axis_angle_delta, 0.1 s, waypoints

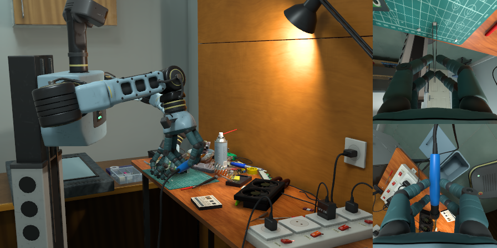R 420 -353 227, 21 -17 -96, -92 31 -25, 13, tips 18 -14 130, 19 15 130, -19 15 130, -19 -15 130. L 300 124 53, -42 -39 -82, 68 -73 0, 3, tips 19 9 130, 19 -10 131, -19 -8 131, -19 8 130. Base. Camera 437 -1431 517, -2 98 -17, 100 1 -1

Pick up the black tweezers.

right position: 0.0 -0.1 0.0; rotation: 0.36 0.40 0.84 0.4; gripper: 0.0; thumb: 0.0 2.3 -1.1; index: 0.0 -4.0 -3.0; middle: 0.0 -3.9 -2.7; ring: 0.0 3.8 -2.8
left position: 0.6 0.4 2.2; gripper: 0.0; thumb: 0.0 -0.2 -0.1; index: 0.0 0.2 -0.1; middle: 0.0 0.8 -0.4; ring: 0.0 -0.8 -0.3
base: 0.0 0.0 0.0
